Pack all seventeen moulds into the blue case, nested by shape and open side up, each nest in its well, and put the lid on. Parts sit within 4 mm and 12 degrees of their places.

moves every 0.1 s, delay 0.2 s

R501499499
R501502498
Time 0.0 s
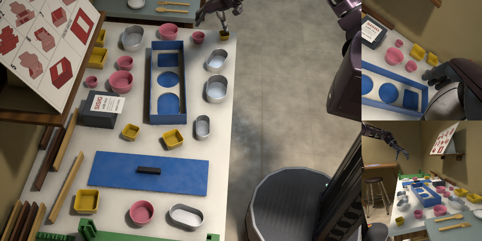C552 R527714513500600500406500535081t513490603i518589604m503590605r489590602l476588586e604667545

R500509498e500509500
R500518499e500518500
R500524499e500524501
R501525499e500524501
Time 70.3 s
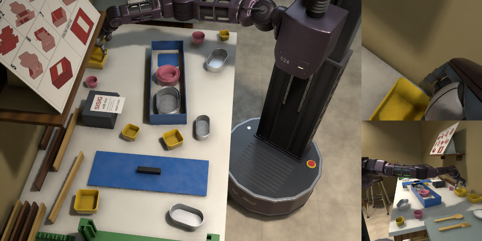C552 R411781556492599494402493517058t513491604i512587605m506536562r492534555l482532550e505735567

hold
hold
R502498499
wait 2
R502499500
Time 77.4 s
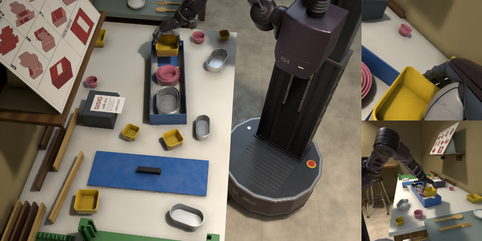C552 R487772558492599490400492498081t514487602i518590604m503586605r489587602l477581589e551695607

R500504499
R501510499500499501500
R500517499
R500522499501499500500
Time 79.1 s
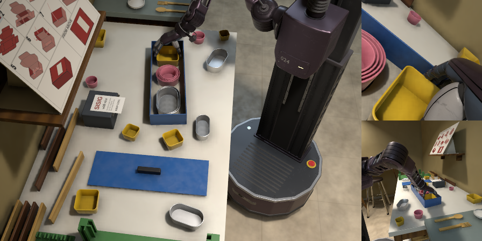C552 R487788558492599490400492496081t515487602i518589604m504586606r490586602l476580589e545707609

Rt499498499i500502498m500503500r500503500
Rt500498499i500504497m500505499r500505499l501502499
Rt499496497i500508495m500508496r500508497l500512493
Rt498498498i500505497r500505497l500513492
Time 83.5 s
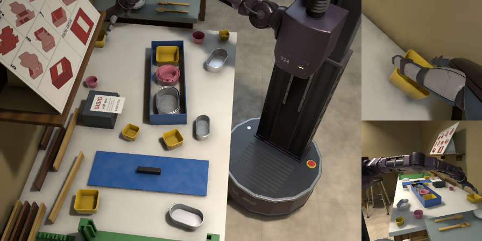C552 R429780590500600500401500512034t562575568i522619584m504625590r486617587l469600576e517716588

Rt495498505i501494506m500480513r500494506l499500500
Rt492492511i501486513m500432514r502455519l502481511
Rt485487512i502482514m501411480r505419499l509446508
Rt478486510i501480513m501435450r506425463l514433480
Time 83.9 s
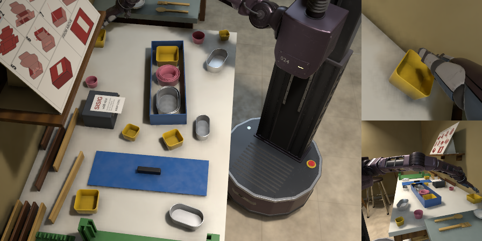C552 R429780590500600500401500512013t548580570i523614589m503598604r486606594l467597578e517716588

Rt484492503r505459452l510454460
Rt492494502i500492504l506485465
Rt499498499i500496501r500499490l502500485
Rt500498500m500500498r500500495l501501496
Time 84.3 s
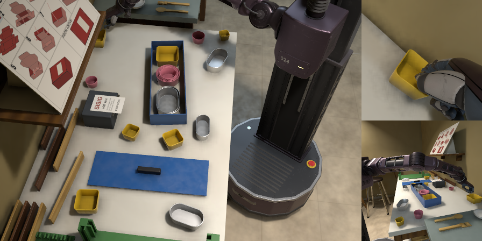C552 R429780590500600500401500512000t528568579i524594601m504533555r492531555l481531550e517716588

R501502498r500501496l501500498
R501505498500501500500
R501512499
R501520499
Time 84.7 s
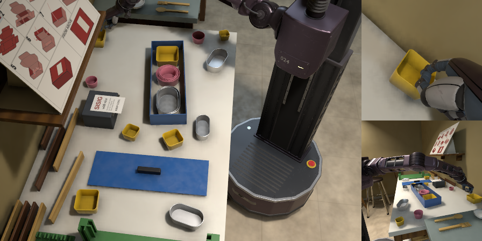C552 R429781590500600500401500513000t528566579i524592602m504533554r492532550l482531546e516716588

R501523499
R501521499
R501516499
R501510499
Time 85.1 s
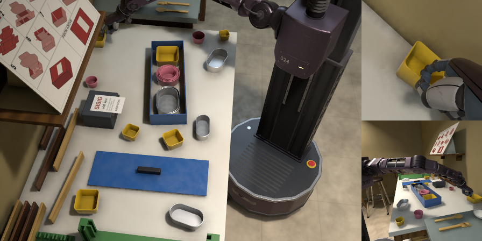C552 R429790590500600500401500513000t528566579i524592602m504533554r492532550l482531546e515721586

R502505499
R505502498
R509500498
R514499497
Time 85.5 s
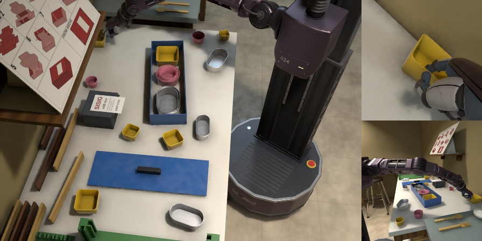C552 R429793590500600500401500513000t528566579i524592601m504533554r492532550l482531546e514722586

R520499496
R525499496
R526499496
R523499496
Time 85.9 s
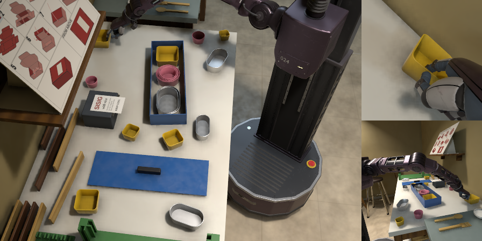C552 R437793589500600500401500513000t528566579i524592601m504533554r492532550l482531546e517714589

R518499496
R512499497
hold
R500500498
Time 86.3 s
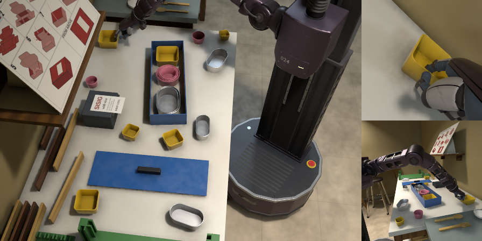C552 R444793588500600500401500513000t528566579i524592601m504533554r492532550l482531546e519706589

R498497498
R499490499
R500481499
R501473498
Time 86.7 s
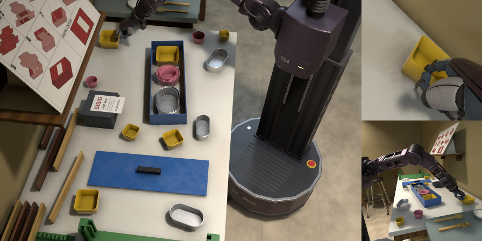C552 R443791588500600500401500513000t528566579i524592601m504533554r492532550l482531546e520706590

R502473499
R502481499
R501490499
R500496498
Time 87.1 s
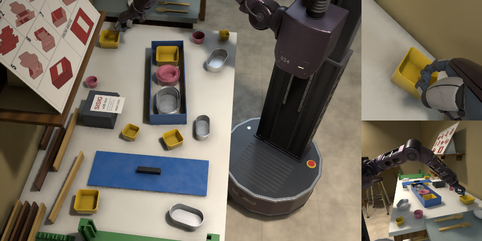C552 R444781588500600500401500513000t528566579i524592601m504533554r492532550l482531546e523700591

hold
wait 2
Rt500498503i499501500m500500501
Rt500484516i498506497m500501512r500499503l500500501
Rt495446527i496512493m500518534r499503524l500499515
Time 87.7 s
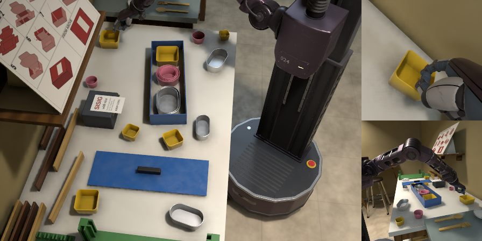C552 R443780588500600500401500513000t528566580i524592601m504533554r492532550l482531546e523700591

Rt490421515i495515490m499552541r497532546l498515537
Rt486423494i495512491m499572523r497567538l494552537
Rt493449484m499556504r499574512l492571511
Rt494477486l495555489
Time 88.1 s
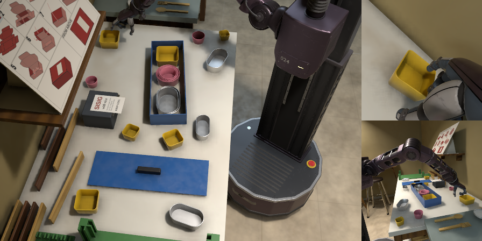C552 R443781588500600500401500513081t519492603i519608592m504579599r489561596l479547584e523700591

Rt498492493m500511495l499525485
Rt499498497r500507496l500508492
Rl500504495
Rt502500499l500503496
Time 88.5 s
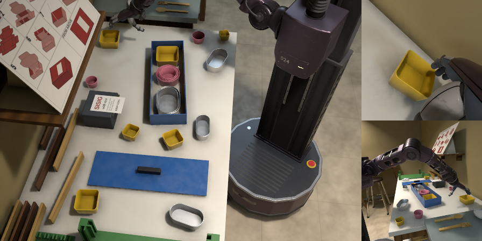C552 R443781588500600500401500513081t514469590i517610590m503609591r490610589l475603573e523700591

R501491499t498500499l499503496
R501478499
R501467499t498500500
R502464499
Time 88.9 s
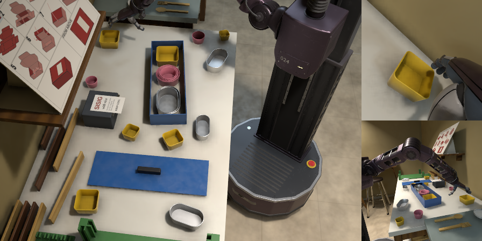C552 R443777588500600500401500513081t513469589i517610590m503610591r490611588l474604571e525698592

R501464499
R501465499
R500472499
R500486499
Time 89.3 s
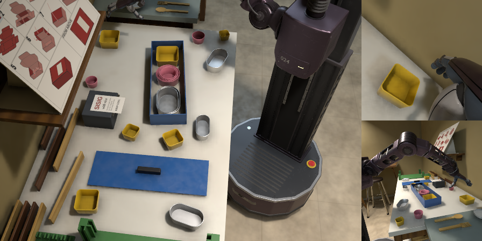C552 R444761588500600500401500513081t513469589i517610590m503610591r490611588l474604571e529693593

hold
hold
hold
R501499499
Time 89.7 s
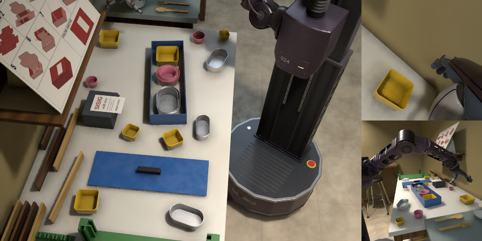C552 R443758588500600500401500513081t513469589i517610590m503610591r490611588l474604571e530692594

hold
R501500500501501500500
R500502503501502500500
R498505506501503500500e498510503
R496508510502504501500e497518507
R494511514502506502500e497521508
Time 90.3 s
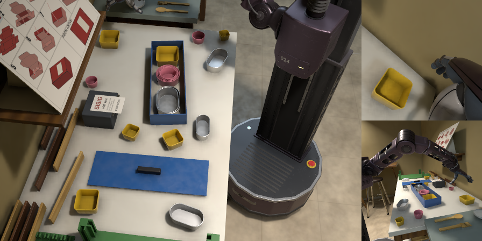C552 R443759590500600501401500515081t513469589i517610590m503610591r490611588l474604571e530693594

R492513516503508502500e495523506
R490514517504509503500e493527505
R487515515506510504500e490530502
R483513513507511506500e488532499
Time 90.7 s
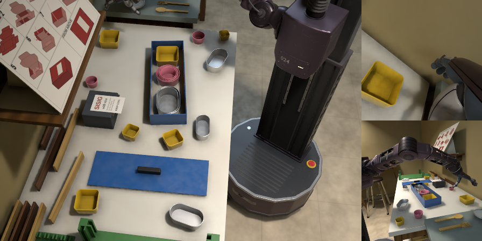C552 R439765597497600505403496526081t513469589i517610590m503610591r490611588l474604571e528703597

R478510510507512508500e486534495
R474504506508513511500e483533490
R472497501510513513500e480526484
R477497501511514509500e479523480
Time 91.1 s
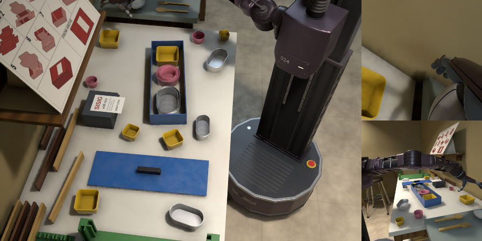C552 R430769602488598516411483541081t513469589i517610590m503610591r490611588l474604571e523716595

R488506503510514500500e478520476
R497510502509513494500
R501505495504513493500
R501496484495514497500e485504476
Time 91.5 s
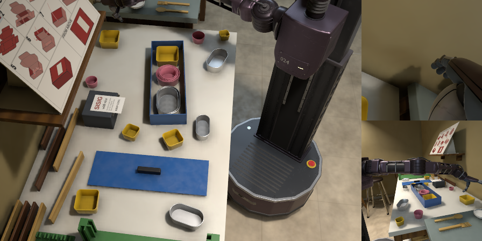C552 R423770604490594532421473554081t513469589i517610590m503610591r490611588l474604571e514724586

R499489476490514500500e486500478
R499484475489513501500
R500480477490513502500
R501477482491512502500
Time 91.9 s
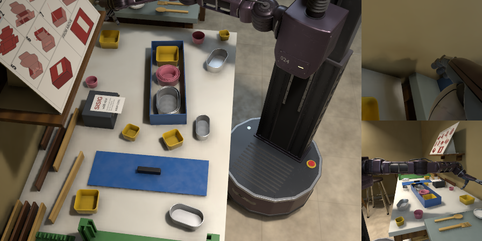C552 R423767595497597522433482572081t513469589i517610590m503610591r490611588l474604571e509725577

R501476485492510502500
R502476488493509502500
R503478491494508503500e497483492
R503481494496506502500e499480494
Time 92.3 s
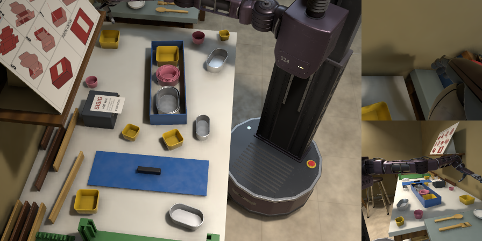C552 R423757589497599510446490583081t513469589i517610590m503610591r490611588l474604571e506722571

R503484497497505502500e500477495
R503489498498503501500
R503494500499502501500
hold
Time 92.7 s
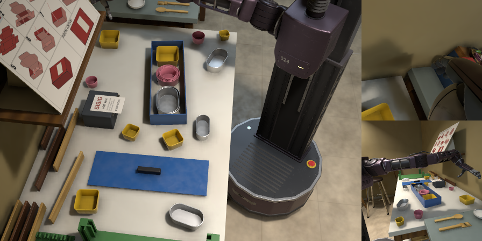C552 R423751587495600506452493587081t513469589i517610590m503610591r490611588l474604571e506715570

hold
hold
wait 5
R503501500500498500500t500503504i500493506m500493506r500492506l502493507
R503504499500496500500t500511509i500488509m500488509r500487509l502489511
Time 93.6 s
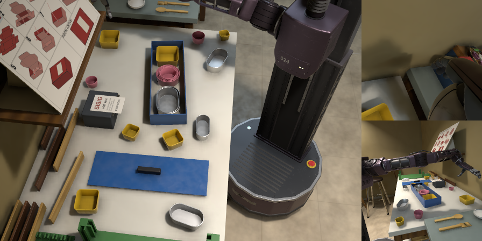C552 R424751587495600505453493588081t513469589i517610590m503610591r490611588l474604571e506714570

R502509500500492500500t500511508i500488509m500488509r500487509l501489510
R501513499500488500500t500509505i500489507m500489507r500489507l500495504
R502517500500484500500t500505503i500495503m500495503r500496503
R502518500500482500500t500504502i500496502m500496502r500497502
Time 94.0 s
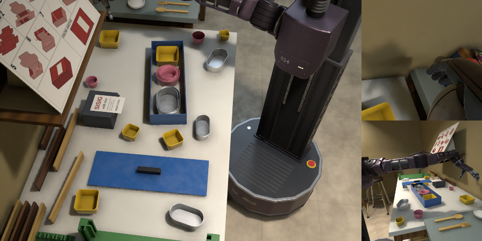C552 R424755587495600505443493582081t513480598i517597600m503597601r490597598l476592583e508717575

R502520500500481500500t500505503
R502520499500481500500t500501500i500496502m500497501
R502521500500480500500t500495497i501499500m500500501
R501520500499481500500t500501500i501501499m500501500
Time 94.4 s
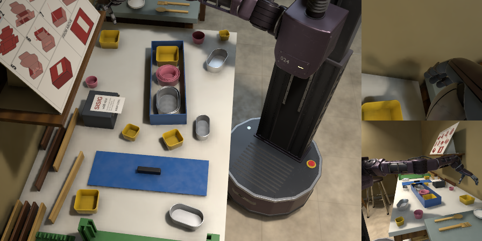C552 R424763587494600504423493563081t513485601i517593602m503593603r490594600l476592583e513724583

R501521500499481500500t500509503i500497501m500498500
R502520499500481500500t500502501i500501500m500500499
R502520499500481500500t500499500i500502500m500501500
R502520500500481500500t500506502i500498501m500498501
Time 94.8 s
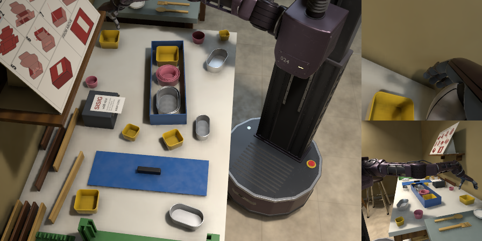C552 R424772587493600501408493539081t513488602i518591602m503592603r490594600l476592583e516728588

R501519500500482500500t500499500i500500501m500501500
R501516499500485500500t500499500
R502513499500487500500i500501499
R502510499500490500500
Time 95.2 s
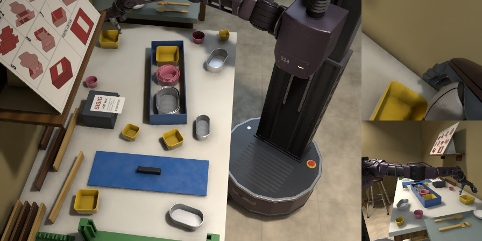C552 R424781587493600500401493514081t513487602i518593603m503593603r490594600l476592583e517730589

R501506500500494500500
R501503499500496500500
hold
hold
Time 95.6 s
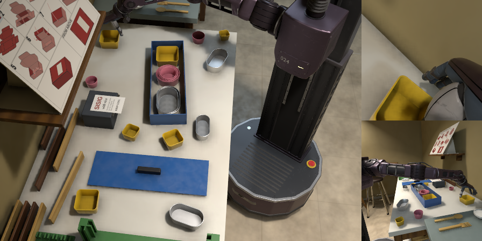C552 R424784587493600499400494503081t513486602i518589604m503594603r490594600l476592583e516729588

hold
hold
R502502499499500501500
R502506499
R502509499
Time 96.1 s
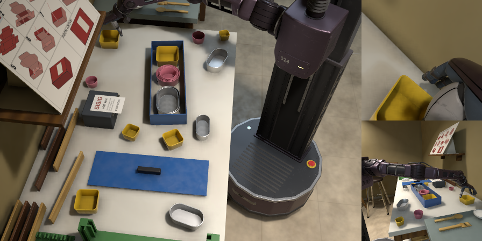C552 R424785587493600498400493503081t513486602i518589604m503594603r490594600l476592583e516730588

R502508499
R502506499
R502503499
hold
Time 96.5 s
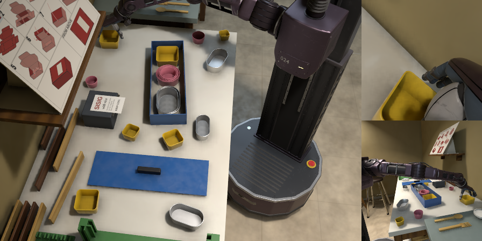C552 R424788587493600498400493503081t513486602i518589604m503594603r490594600l476592583e515729587

hold
R502499499
hold
hold
hold
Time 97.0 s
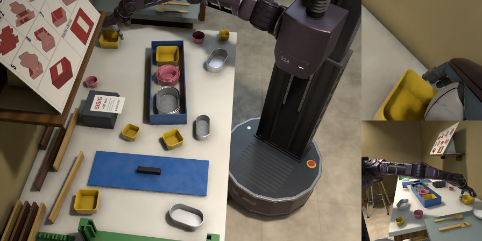C552 R424789587493600498400493503081t513486602i518589604m503594603r490594600l476592583e515729586

hold
hold
R503498498
hold
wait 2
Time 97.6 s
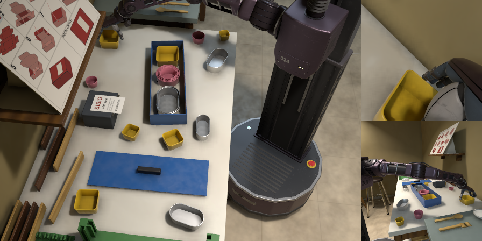C552 R424789587493600498400493503081t513486602i518589604m503594603r490594600l476592583e515729587

Rt500504502i500495501m500494502r500494502l500494504
R502500498t500512503i500488501m500488502r500488502l501489506
Rt500512503i500490501m500489502
R502499499t500499500i500503499m500488501r500487500l500494503
Rt500501501i500499501m500499501r500499500e498497499
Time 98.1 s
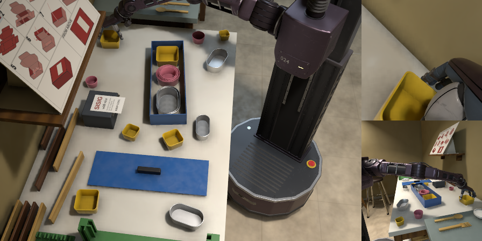C552 R424789587493600498400493503081t512490603i518583606m504585605r490585602l477584588e515729587

Rt500513503i500492502m500499500r500498500
R504495497500499500500t500528504i500486502m500498500r500498501l500499501
R508489496t500529503i500487501m500495499
R516481492t500528503i499483501m500490500r500496501l500497501e519505522
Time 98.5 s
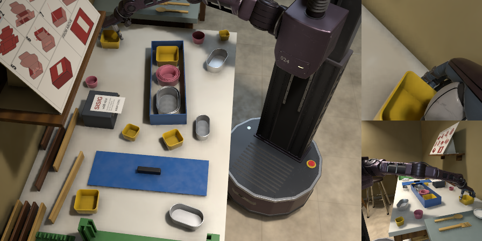C552 R424789587493600498400493503080t513490603i518583606m503583606r489583602l476580590e515729587

R525474489500500500500t499527503i499481501m500489500l500497501
R535470485
R541471481500499500500i500483501m500491500
R547476478e532508524
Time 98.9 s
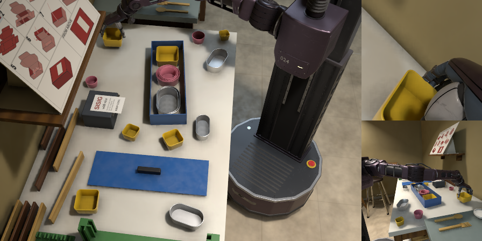C552 R431780583493600498400493502078t513491604i517582605m503582605r489583602l477575592e526731598

R550482477500499499500e531510520
R551487476500498498500
R551491475
R551496475
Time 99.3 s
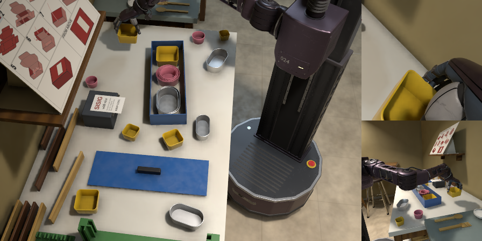C552 R451771575492600499400492501078t513491604i517582605m503582605r489583602l477574592e540735607

R551499475500498498500e524494512
R548501476e522483512
R543503478e517480509
R536506482499499498500t498529503r501497500e513483506
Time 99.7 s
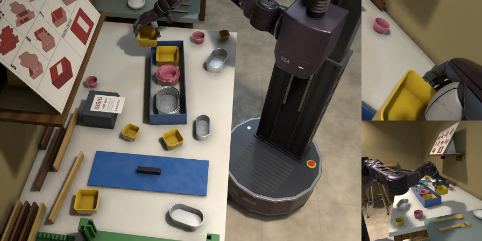C552 R472769565493600499400493499078t513491604i517582605m503582605r489583602l477575592e550732612

R527508486e509491504
R518507490
R511505493500499499500
hold
